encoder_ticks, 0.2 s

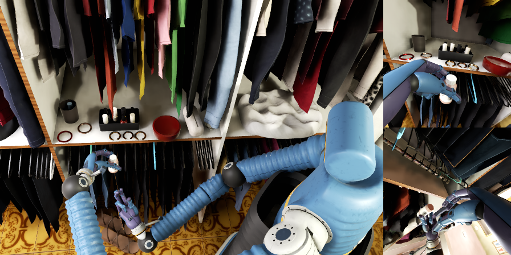R joints 47 -14 -90 57 100 93 106, 653 318 787, 32 -4 95, 94 -11 -32, 56, tips 15 6 144, 24 77 142, 6 77 142, -9 31 70. L joints 53 59 -45 98 114 -52 12, 732 283 916, -25 -74 -62, -93 37 -7, 37, tips 15 -13 145, 23 -64 142, 6 -67 143, -9 -35 58. Torso joints 301. Camera 115 751 2058, 34 -55 -77, -79 -61 9
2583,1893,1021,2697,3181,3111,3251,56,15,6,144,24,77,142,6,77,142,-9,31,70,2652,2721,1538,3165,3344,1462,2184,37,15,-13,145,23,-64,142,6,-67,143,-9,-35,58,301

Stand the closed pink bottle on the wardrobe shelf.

2583,1894,1021,2697,3180,3112,3251,55,15,5,143,24,77,142,7,77,142,-9,31,70,2709,2679,1514,3116,3307,1466,2239,23,16,-29,145,22,-53,139,6,-54,138,-9,-35,58,301
